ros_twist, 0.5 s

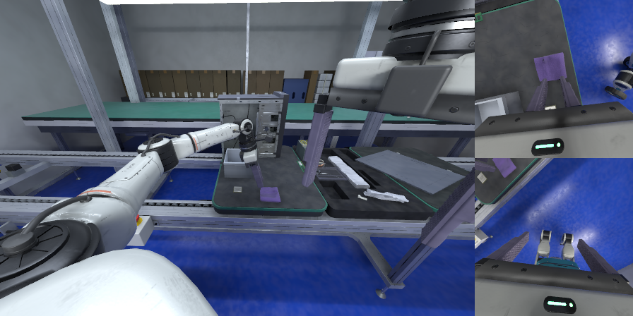R 365 74 348, 0 0 -100, 0 -100 0, 128. L 587 409 79, 20 -24 -95, -76 -65 0, 33. Camera 132 67 502, 60 64 -48, 73 -68 0

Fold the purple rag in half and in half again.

right_twist: {linear: {x: 0.000, y: 0.000, z: 0.000}, angular: {x: 0.00, y: 0.00, z: 0.00}}
right_gripper: {position: 0.128}
left_twist: {linear: {x: 0.020, y: -0.068, z: -0.074}, angular: {x: 0.34, y: 0.28, z: 0.02}}
left_gripper: {position: 0.033}
